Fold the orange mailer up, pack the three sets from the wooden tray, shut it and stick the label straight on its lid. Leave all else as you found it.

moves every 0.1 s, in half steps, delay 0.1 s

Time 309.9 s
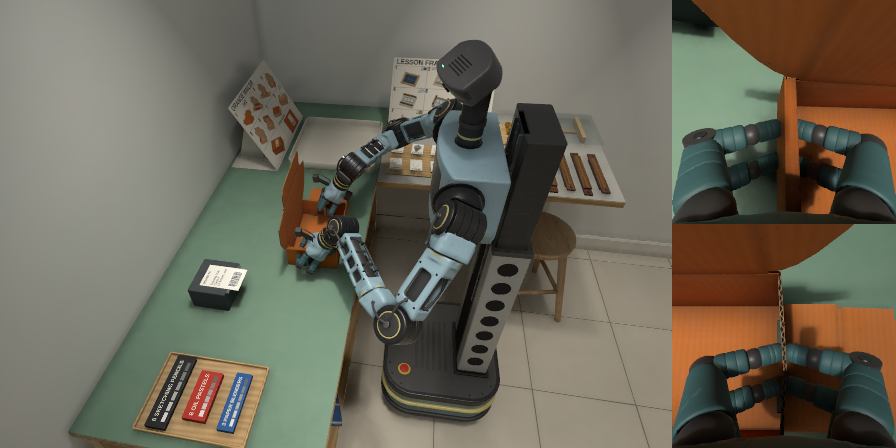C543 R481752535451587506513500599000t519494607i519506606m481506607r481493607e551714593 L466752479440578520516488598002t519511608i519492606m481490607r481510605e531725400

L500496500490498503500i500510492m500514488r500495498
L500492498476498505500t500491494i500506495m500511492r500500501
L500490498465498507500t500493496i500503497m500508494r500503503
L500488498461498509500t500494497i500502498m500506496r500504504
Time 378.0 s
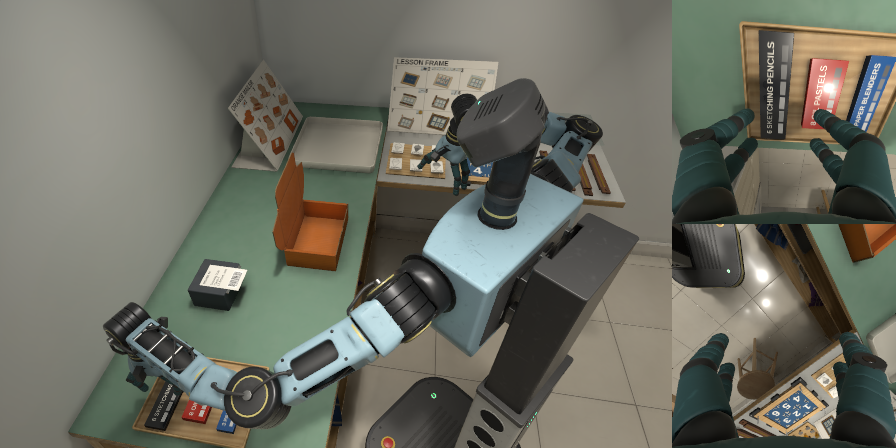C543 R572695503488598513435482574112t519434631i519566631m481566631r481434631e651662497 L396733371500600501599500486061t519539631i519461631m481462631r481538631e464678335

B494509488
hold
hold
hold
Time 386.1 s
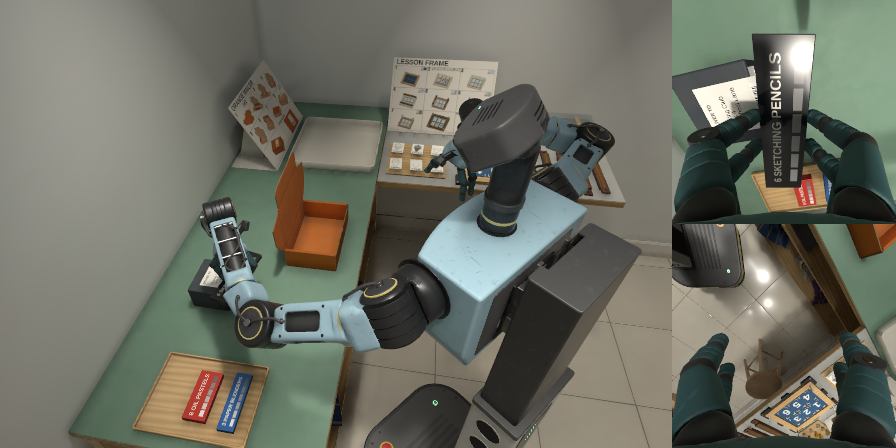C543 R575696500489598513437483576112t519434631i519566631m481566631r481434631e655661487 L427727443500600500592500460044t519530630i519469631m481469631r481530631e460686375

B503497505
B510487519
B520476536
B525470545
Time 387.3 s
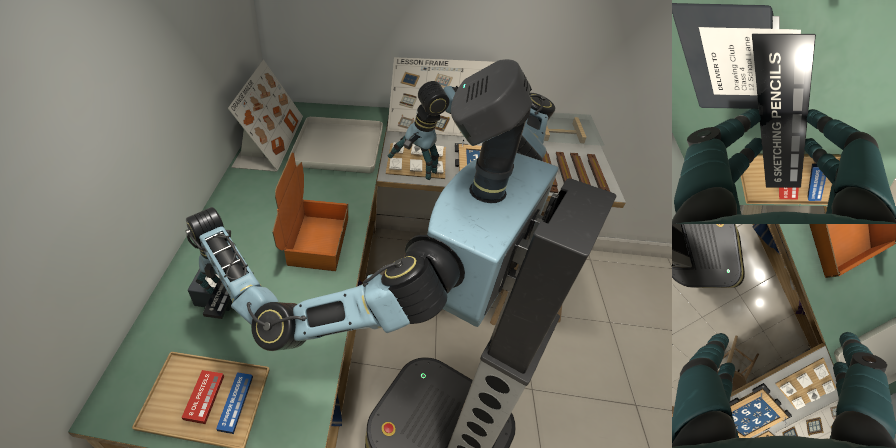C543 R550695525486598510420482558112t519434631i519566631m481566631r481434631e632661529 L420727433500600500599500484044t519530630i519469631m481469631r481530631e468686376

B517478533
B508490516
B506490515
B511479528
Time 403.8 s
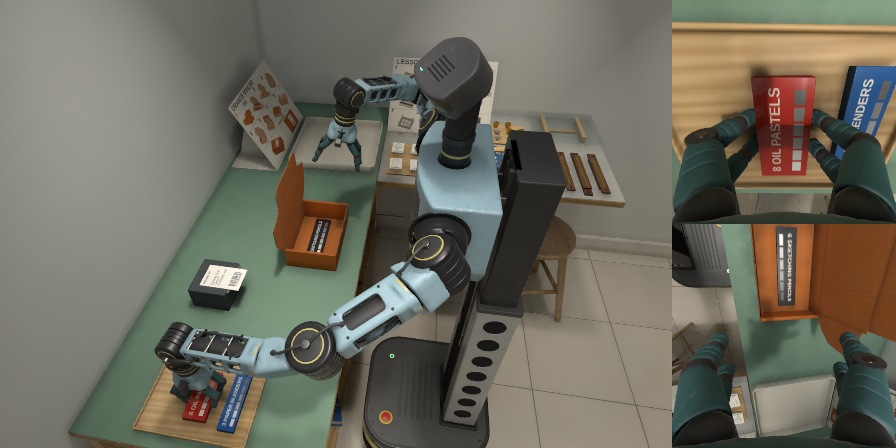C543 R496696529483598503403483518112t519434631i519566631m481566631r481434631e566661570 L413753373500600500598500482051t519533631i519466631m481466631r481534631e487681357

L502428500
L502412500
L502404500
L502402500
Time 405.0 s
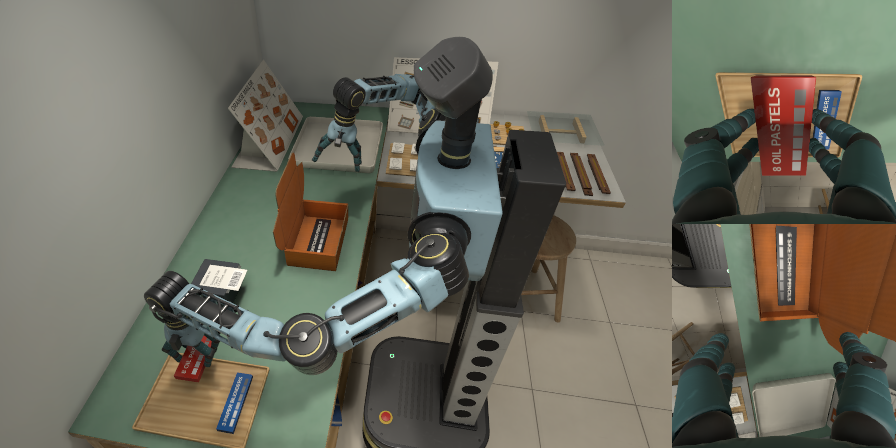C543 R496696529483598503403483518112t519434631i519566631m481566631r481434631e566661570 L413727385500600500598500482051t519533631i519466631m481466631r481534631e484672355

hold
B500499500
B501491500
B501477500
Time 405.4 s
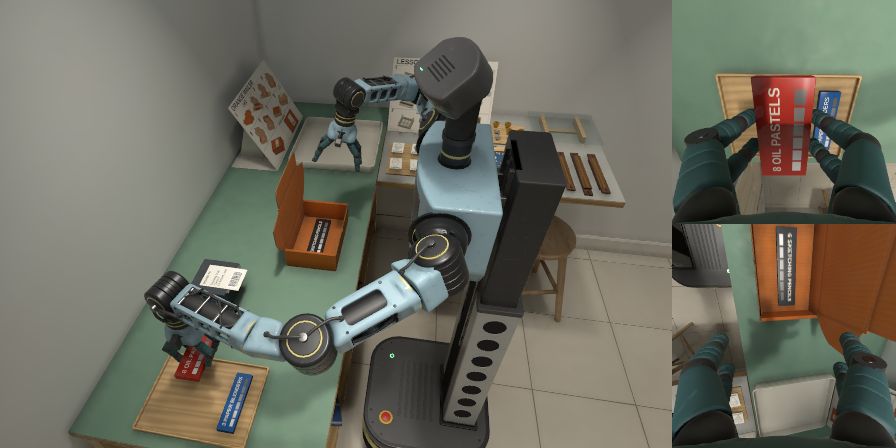C543 R496695529483598503403483518112t519434631i519566631m481566631r481434631e566661570 L413727385500600500598500482051t519533631i519466631m481466631r481534631e484672355

B502466500
B502465500
B502475500
hold
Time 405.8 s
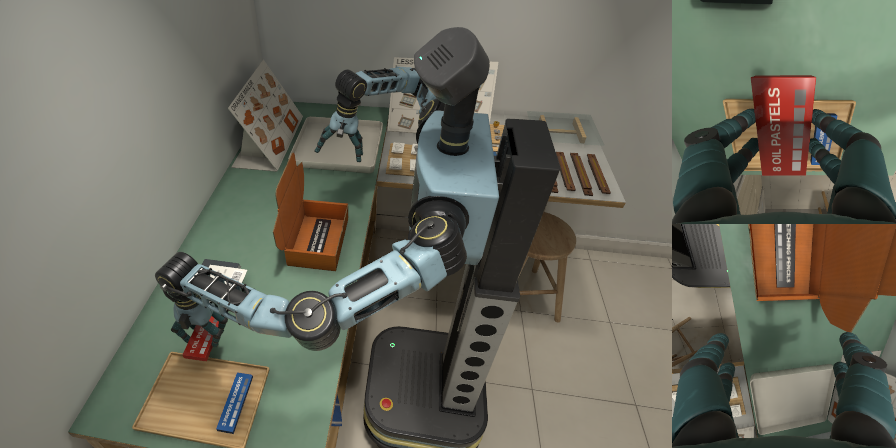C543 R498696543483598503403483518112t519434631i519566631m481566631r481434631e567660582 L415726400500600500598500482051t519533631i519466631m481466631r481534631e486672367

hold
hold
hold
hold
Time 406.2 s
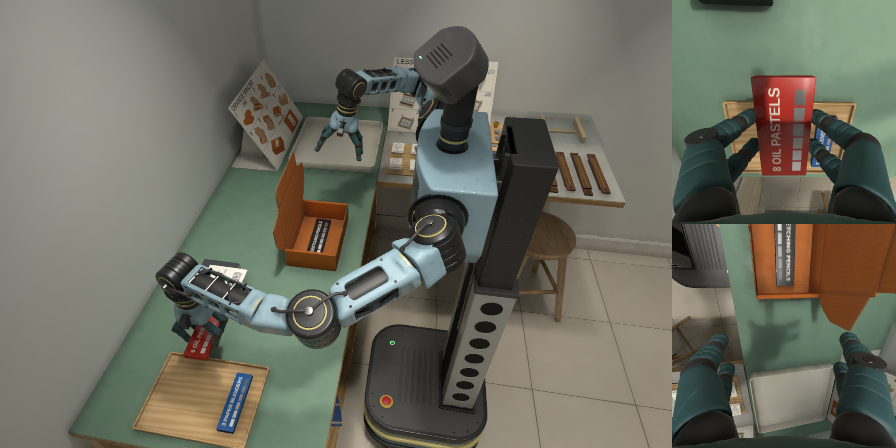C543 R497695541483598503403482517112t519434631i519566631m481566631r481434631e567662584 L415727398500600501598500483051t519533631i519466631m481466631r481534631e486672369

hold
hold
hold
hold
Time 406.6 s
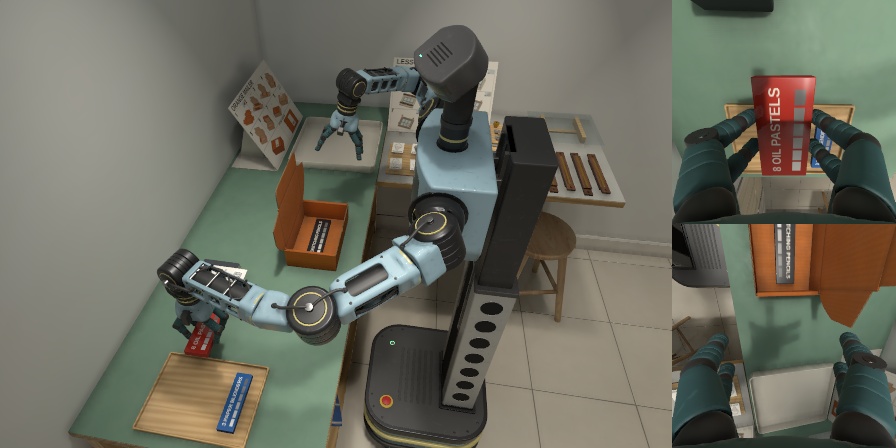C543 R497696543483598503403483518112t519434631i519566631m481566631r481434631e567661584 L415727400500600500598500482051t519533631i519466631m481466631r481534631e486672370

L554498499
L607498501
L654498503
L672498503
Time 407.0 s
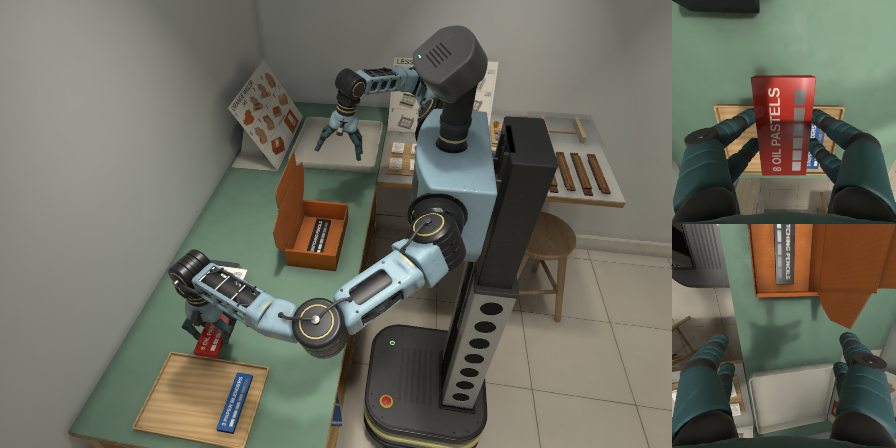C543 R497696543483598503403483518112t519434631i519566631m481566631r481434631e567661584 L424727399500600500598500482051t519533631i519466631m481466631r481534631e490673364

L677498510
L673498523
L661498553e552482452
L644498581
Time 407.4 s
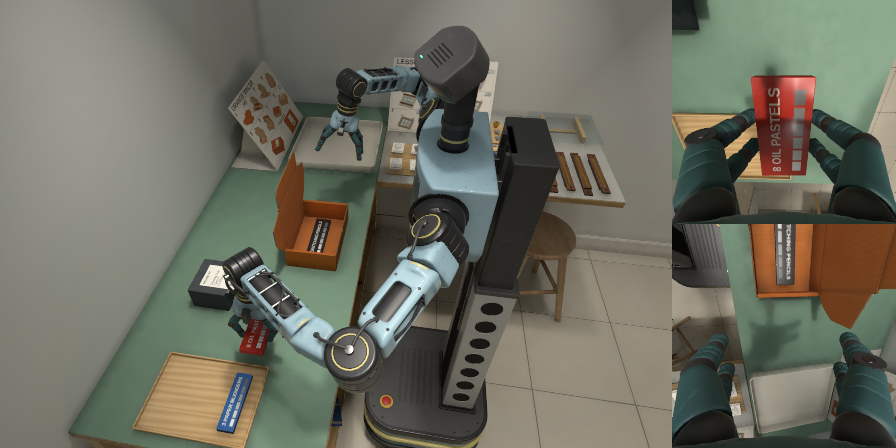C543 R498695543483598503403483518112t519434631i519566631m481566631r481434631e567661584 L450727401499600500598501482051t519533631i519466631m481466631r481534631e504673348

L617498615
L588498639
L562498657
L545498665
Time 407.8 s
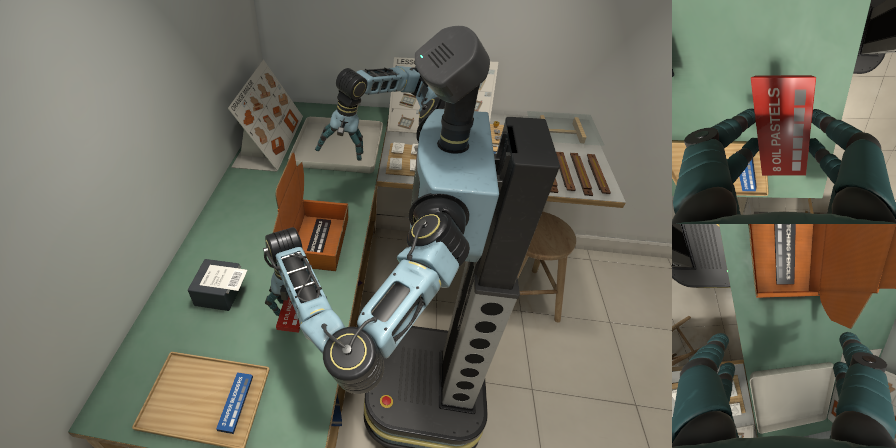C543 R498695543483598503403483518112t519434631i519566631m481566631r481434631e567661584 L468727419500600500598500482051t519533631i519466631m481466631r481534631e504674349

L537498668
L535498669e427538643
L533496669
L533496669
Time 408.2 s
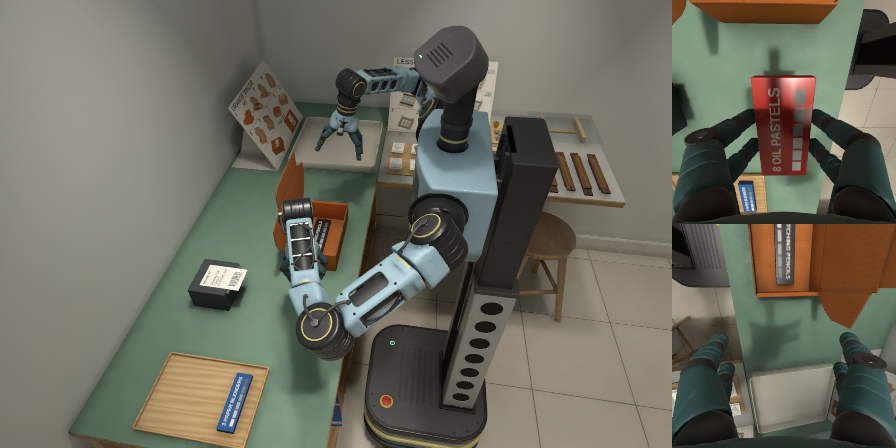C543 R497696543483598503403483518112t519434631i519566631m481566631r481434631e567661584 L474727445500600499598499483051t519533631i519466631m481466631r481534631e491683368

L531496669
L531498669
L527498668
L521500669
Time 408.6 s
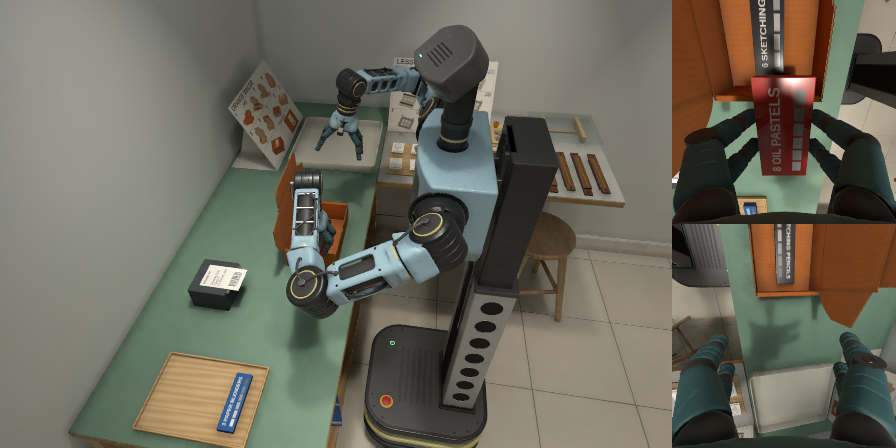C543 R497696543483598503403483518112t519434631i519566631m481566631r481434631e567661584 L479727472501600499598499483051t519533631i519466631m481466631r481534631e484686394

L505504667
L487506655
L483506611
L488502560
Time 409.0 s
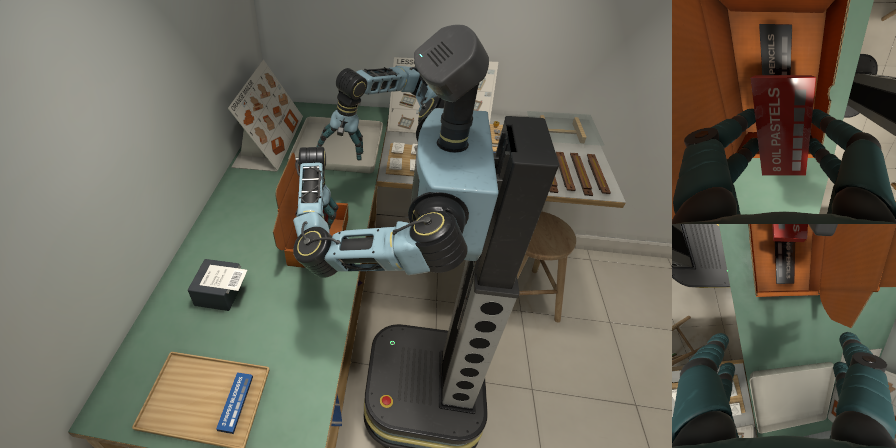C543 R498696543483598503403483518112t519434631i519566631m481566631r481434631e567661584 L480728498501600499598499483051t519533631i519466631m481466631r481534631e486683420

hold
hold
hold
hold
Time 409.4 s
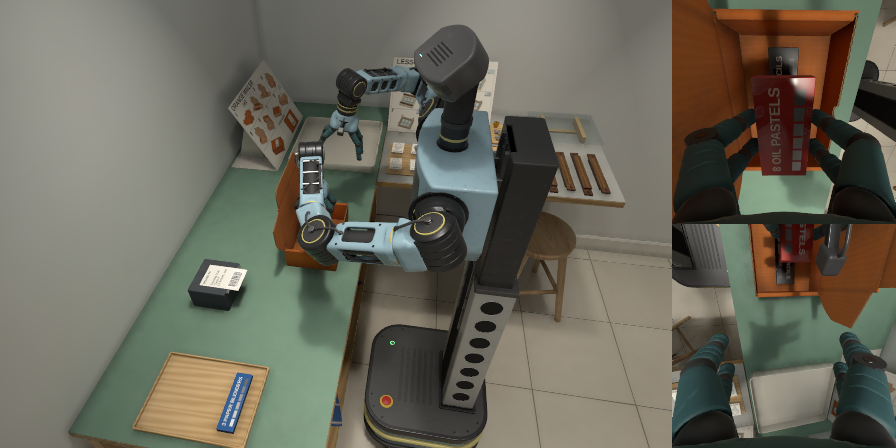C543 R498696543483598503403483518112t519434631i519566631m481566631r481434631e567661584 L478728503500600500598500482051t519533631i519466631m481466631r481534631e488681428

hold
hold
L500500498
hold
hold
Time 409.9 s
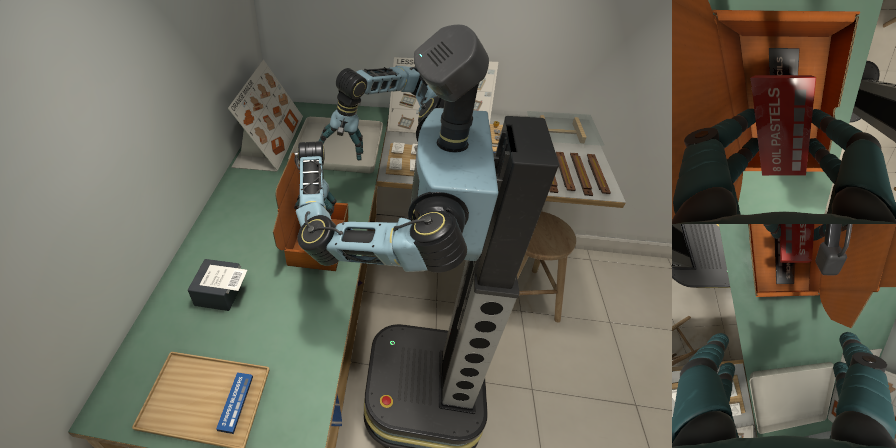C543 R498696543483598503403483518112t519434631i519566631m481566631r481434631e567661584 L478728504500600500598500482051t519533631i519466631m481466631r481534631e488681428

hold
L502524498e500502500
L502548498
L501568496
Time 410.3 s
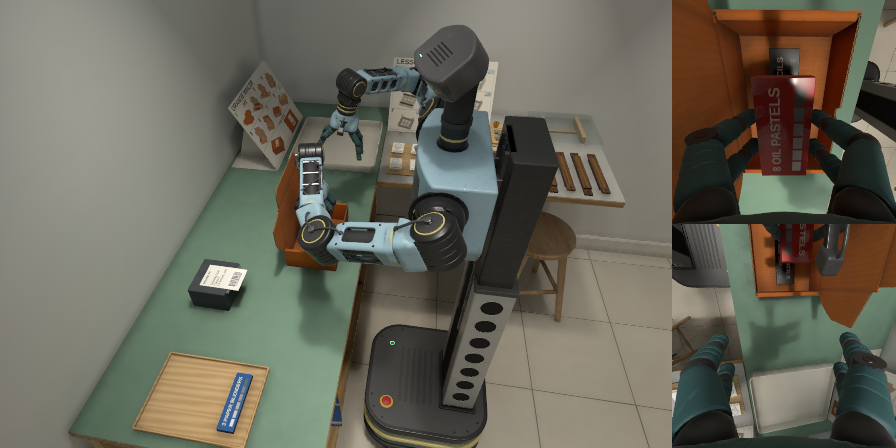C543 R498696543483598503403483518112t519434631i519566631m481566631r481434631e567661584 L478730504500600500598500482051t519533631i519466631m481466631r481534631e488681428

L501574496
L502576498
L502576498
L502562498
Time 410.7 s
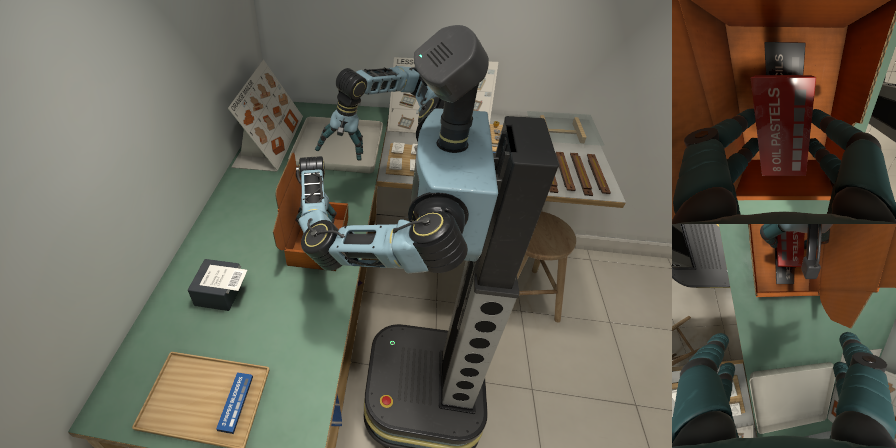C543 R497696543483598503403483518112t519434631i519566631m481566631r481434631e567661584 L478742503500600500598500482051t519533631i519466631m481466631r481534631e490685428

L502546498
L502528498
L502516498t500493499i500512498m500512498r500489498
L502508498t500498500i500504500m500504500r500496500
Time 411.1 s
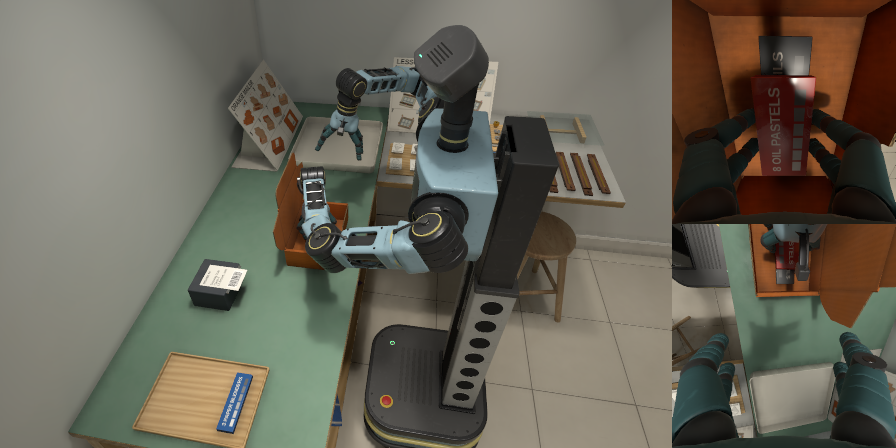C543 R498696543483598503403483518112t519434631i519566631m481566631r481434631e567661584 L478749504500600500598500482051t519533631i519466631m481466631r481534631e492688428

Lt500501500i500499500m500499500r500501500
Lt500503500i500497500m500497500r500503500
Lt500505500i500495500m500495500r500505500
Lt500510500i500490500m500490500r500510500
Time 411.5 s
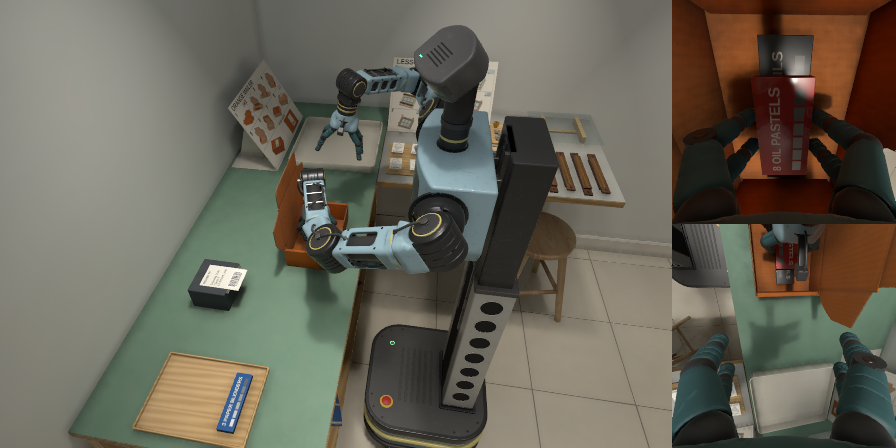C543 R498696543483598503403483518112t519434631i519566631m481566631r481434631e567661584 L478750504500600500598500482056t519536631i519464631m481464631r481536631e492689428

Lt500508500i500493500m500492500r500508500
Lr500505500
Lt500501500
hold
hold
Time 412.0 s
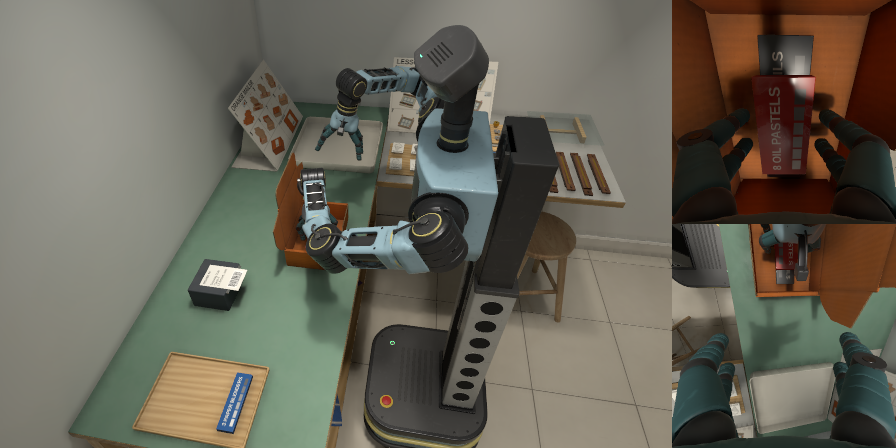C543 R498696543483598503403483518112t519434631i519566631m481566631r481434631e567661584 L478750504500600500598500482071t519544631i519456631m481456631r481544631e492689428

hold
L502468498
L502436498
L502408498
L502400498e478460499
L502396498
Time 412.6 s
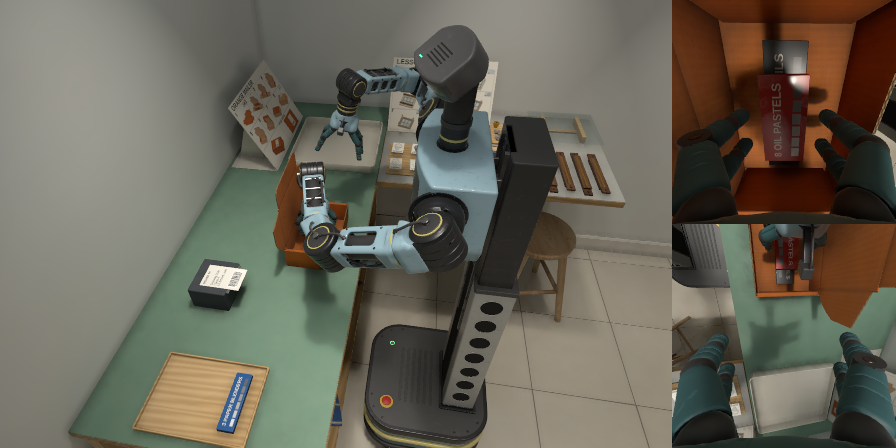C543 R497696543483598503403483518112t519434631i519566631m481566631r481434631e567661584 L478743504500600500598500482071t519544631i519456631m481456631r481544631e491687428

L507402489t500494500i500506500m500505500r500495500
L523428450i500510500m500511500r500490500
L539458404t500494500i500505500r500490500
L534482364t500495500i500505500m500504500r500495500e470514371
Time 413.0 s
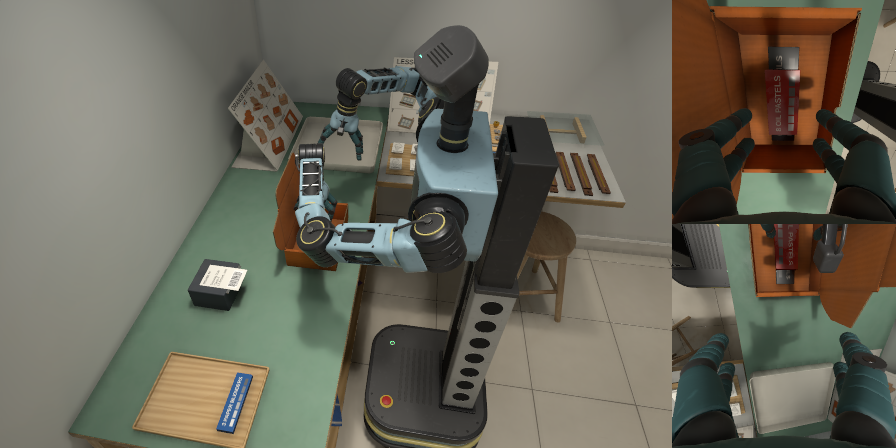C543 R498696543483598503403483518112t519434631i519566631m481566631r481434631e567661584 L479728502500600501598500482063t519540631i519461631m481460631r481540631e487681426

L518496340t500498500m500502500e473504348
L501500332t500495500i500509499m500507499r500493499e482494341
L489502330t500498500i500503500m500503500r500497500e498492339
L481502331t500494500i500508499m500509499r500491499
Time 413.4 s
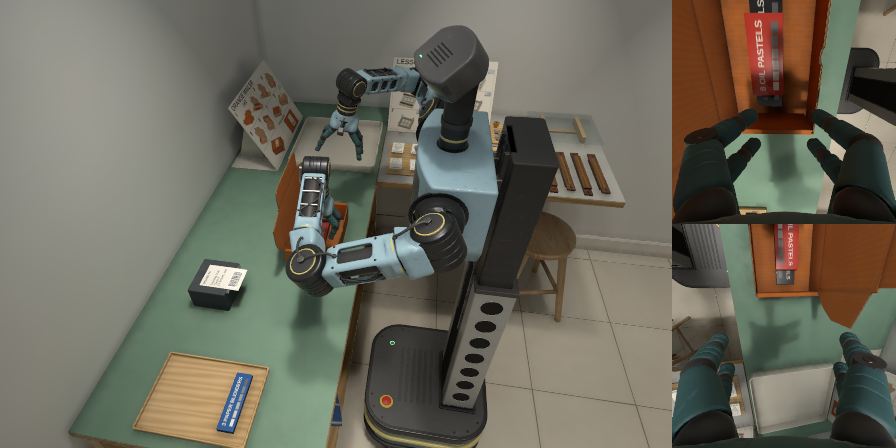C543 R497696543483598503403483518112t519434631i519566631m481566631r481434631e567661584 L482725480499600501598501482053t519535631i519466631m481466631r481534631e483683403

L477502330t500500501i500498500m500498500r500502500
L477500330t500501500
L474500328
L475500330
